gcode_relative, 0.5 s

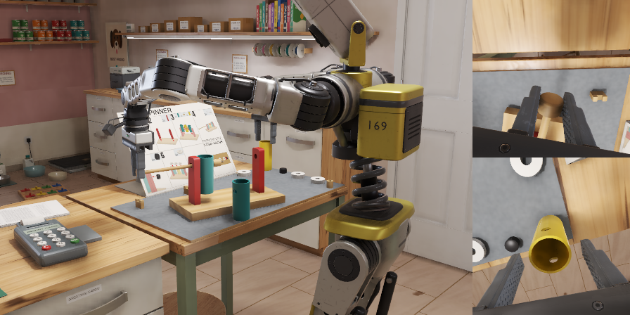R 550 -417 988, 0 0 -100, 97 -25 0, 70. L 536 268 1011, 1 0 -100, 91 -42 1, 27. Base. Camera -492 1272 1390, 56 -80 -23, -82 -57 -1

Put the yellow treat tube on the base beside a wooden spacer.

T1 G91 G1 X-0.1 Y0.4 Z-25.7
T2 G91 G1 X0.0 Y0.0 Z0.0 A0.0 B0.0 C0.0 S0.0
